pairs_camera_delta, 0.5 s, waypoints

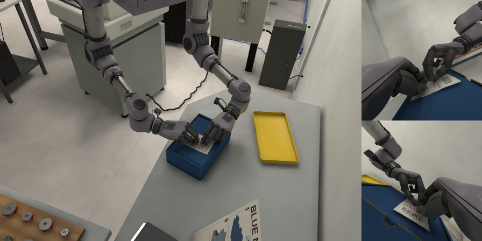R 53 75 1048, 68 60 42, 67 -28 -69, 0, tips 15 43 123, 21 53 125, 5 52 124, -11 40 60, -27 38 55. L 93 79 1052, -54 82 17, 27 -2 96, 0, tips 16 -47 123, 21 -58 126, 5 -54 126, -11 -41 60, -27 -38 55. Base. Camera 1695, 1 -70 -71

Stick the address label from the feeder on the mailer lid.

R: position x=-5 y=+1 z=+6 thumb thumb_x=+1 thumb_y=+12 thumb_z=-4 index index_x=-1 index_y=-8 index_z=-2 middle middle_x=+0 middle_y=-5 middle_z=-2 ring ring_x=+0 ring_y=+1 ring_z=+1 little little_x=+0 little_y=+1 little_z=+0 | L: position x=-1 y=+3 z=+4 rotation rx=+0.6 ry=+0.0 rz=+0.0 grip=+1 thumb thumb_x=+0 thumb_y=+0 thumb_z=+1 index index_x=+0 index_y=+1 index_z=-1 middle middle_x=+0 middle_y=+2 middle_z=+0 ring ring_x=+0 ring_y=+0 ring_z=+0 little little_x=+0 little_y=+0 little_z=+0 | base forward=+0 left=+0 turn_left=+0.0
